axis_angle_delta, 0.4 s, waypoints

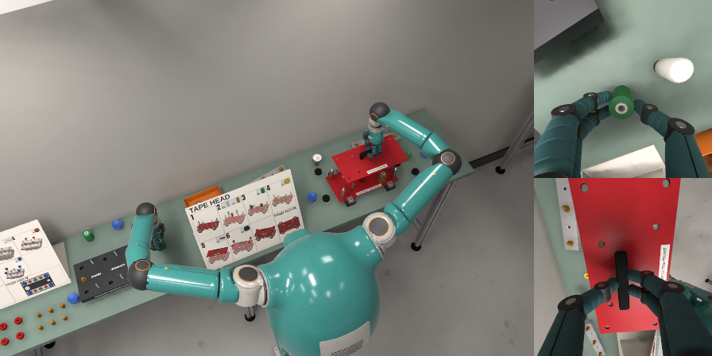R 416 -432 1063, 0 0 -100, -100 0 0, 9, tips 0 -14 145, 12 12 146, -12 12 146. L 452 470 905, 0 1 -100, 87 -49 -1, 27, tips 0 22 146, 12 -23 147, -12 -22 147. Base. Camera -525 340 2639, 52 -18 -83, -38 -92 -4

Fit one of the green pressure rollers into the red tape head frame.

right position: 0.0 0.1 0.2; rotation: 0.07 0.16 0.98 0.7; gripper: 0.0; thumb: 0.0 3.8 -2.7; index: 0.0 -3.4 -2.2; middle: 0.0 -3.2 -1.9
left position: 0.0 0.0 2.5; gripper: 0.9; thumb: 0.0 -1.8 -0.7; index: 0.0 1.3 -0.4; middle: 0.0 1.2 -0.4
base: 0.0 0.0 0.0
